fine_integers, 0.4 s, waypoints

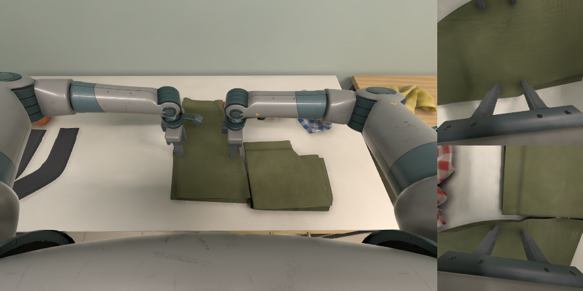R 509 -56 826, 0 -1 -100, -100 3 0, 60. L 517 148 827, 0 0 -100, -100 3 0, 60. Base. Head 0 60. Camera 124 1 1517, 50 0 -87, 0 -100 0
50922,-5573,82637,21839,-22509,48,5995,51661,14769,82710,-21875,22520,48,6035,0,0,0,-7,10458

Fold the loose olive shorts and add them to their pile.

50950,-5484,81792,21754,-22616,37,5995,51595,14669,81811,-21873,22510,-8,6035,-2,9,-4,-15,10456
